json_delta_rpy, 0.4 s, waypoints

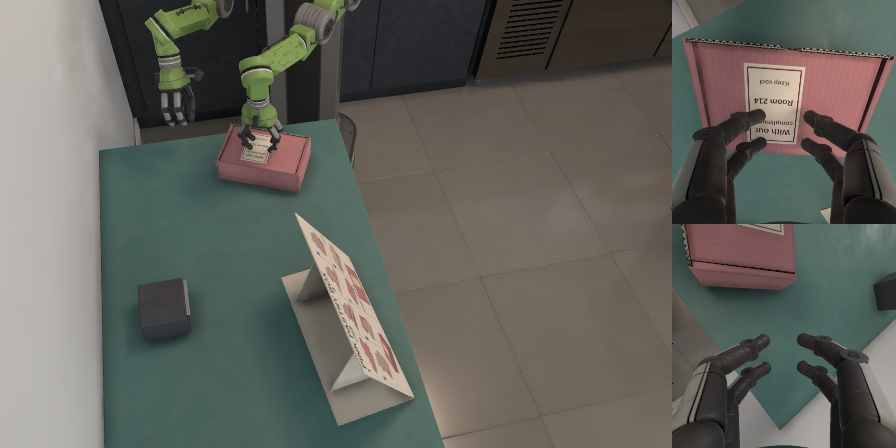R 617 -224 150, 44 20 -88, 90 -7 43, 29, tips 18 -23 146, 18 23 147, -18 23 146, -18 -24 146. L 629 7 115, 1 0 -100, -1 100 0, 41, tips 18 29 147, 18 -29 146, -18 -28 146, -18 29 146. Base. Camera 1854 357 1428, -60 -6 -80, -15 99 4

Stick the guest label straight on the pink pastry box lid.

{"right": {"position": {"x": 0.3, "y": 0.0, "z": -0.8}, "rotation": {"roll": 0.0, "pitch": -0.7, "yaw": 0.3}, "grip": 0.24, "thumb": {"thumb_x": 0.3, "thumb_y": 0.2, "thumb_z": 0.6}, "index": {"index_x": 0.0, "index_y": 0.0, "index_z": 0.3}, "middle": {"middle_x": 0.0, "middle_y": -0.2, "middle_z": 0.0}, "ring": {"ring_x": 0.0, "ring_y": 0.3, "ring_z": -0.1}}, "left": {"position": {"x": -12.0, "y": -15.7, "z": -21.5}, "rotation": {"roll": 0.0, "pitch": 0.1, "yaw": -3.0}, "thumb": {"thumb_x": 0.0, "thumb_y": 0.2, "thumb_z": 0.0}, "index": {"index_x": 0.0, "index_y": 0.2, "index_z": 0.0}, "middle": {"middle_x": 0.0, "middle_y": 0.2, "middle_z": 0.2}, "ring": {"ring_x": 0.0, "ring_y": 0.1, "ring_z": -0.1}}, "base": {"forward": 0.0, "left": -0.4, "turn_left": 0.0}}
